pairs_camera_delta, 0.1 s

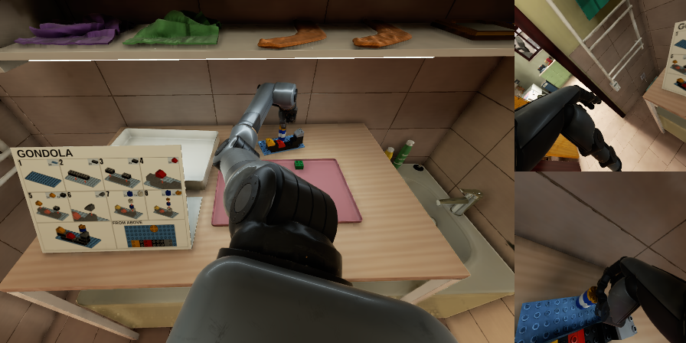R 118 -197 933, -1 71 70, 36 -65 66, 0, tips 16 40 107, 24 49 108, 6 44 71, -13 41 63. L -507 197 150, 0 71 70, 96 19 -19, 96, tips 17 13 122, 29 -106 123, 6 -107 125, -18 -107 121. Base. Head -75 45. Camera 594, 0 -71 -70

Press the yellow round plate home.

R: position x=+0 y=-5 z=-4 thumb thumb_x=+2 thumb_y=+5 thumb_z=-2 index index_x=+0 index_y=-4 index_z=-2 middle middle_x=+0 middle_y=+0 middle_z=-1 ring ring_x=+0 ring_y=+0 ring_z=-1 | L: position x=+0 y=+0 z=+0 | base forward=+0 left=+0 turn_left=+0.0
